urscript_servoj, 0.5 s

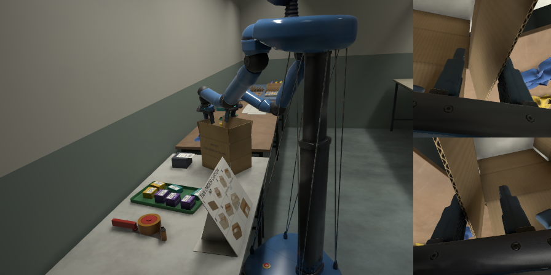R joints -11 20 98 2 -104 13, 576 -106 302, 22 8 -97, 0 100 9, 45. L joints -17 44 55 12 -91 -73, 670 -10 300, 7 -24 -97, 100 0 7, 45. Torso joints 832. Base. Camera -860 1414 850, 71 -64 -30, -68 -73 -7
servoj([-0.2007, 0.3406, 1.7057, 0.0392, -1.8064, 0.2213]) # right
rq_move(133) # right
servoj([-0.2891, 0.7751, 0.9538, 0.2156, -1.5885, -1.2687]) # left
rq_move(134) # left
set_torso([0.832])
set_base([0.000, 0.000, 0.0000])

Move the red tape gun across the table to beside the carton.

servoj([-0.2011, 0.3772, 1.8310, 0.0387, -1.9236, 0.2345]) # right
servoj([-0.2889, 0.7972, 1.0732, 0.2183, -1.7267, -1.2384]) # left
rq_move(107) # left
